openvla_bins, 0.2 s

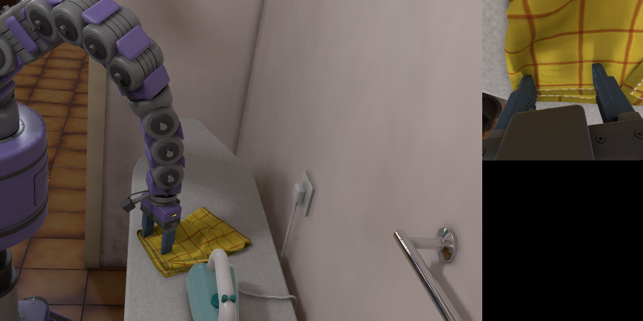R -208 197 1307, -17 85 50, 69 46 -56, 67. Base. Camera 1742, 16 -85 -49

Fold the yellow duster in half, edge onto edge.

125 126 131 129 128 128 218 128 128 128
